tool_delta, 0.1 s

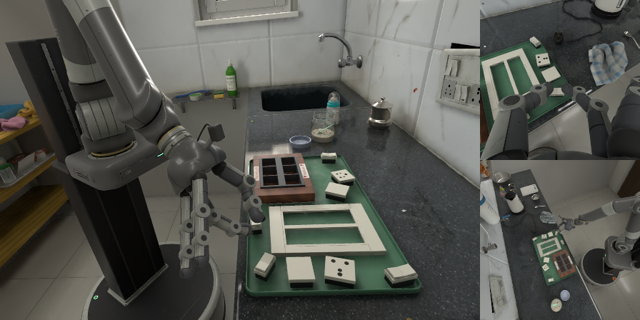R -17 319 379, 62 65 -43, -57 0 -82, 14, tips 0 -25 176, 30 125 157, 0 13 178, -30 125 157. Base. Camera 444, -4 46 88, 100 9 0

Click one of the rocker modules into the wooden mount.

R498498504504501497495t500505500i500500500m500499500r500500500 B500500500
